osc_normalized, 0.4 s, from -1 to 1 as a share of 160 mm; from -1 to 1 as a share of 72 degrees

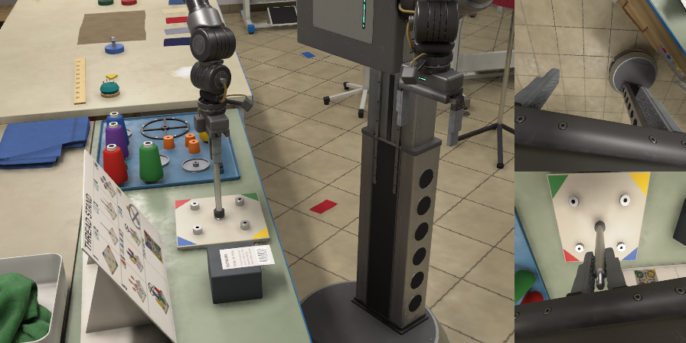R 496 -60 193, 1 0 -100, 31 95 0, 16. L 367 478 412, 0 0 -100, 0 -100 0, 110. Base. Camera 1359 1268 984, -53 -71 -47, -79 61 -3

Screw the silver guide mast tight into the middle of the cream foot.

[0.001, -0.002, -0.001, -0.002, 0.001, -0.173, 0.99, 0.000, 0.000, 0.000, 0.000, 0.000, 0.000, -1.00, 0.000, 0.000, 0.000]
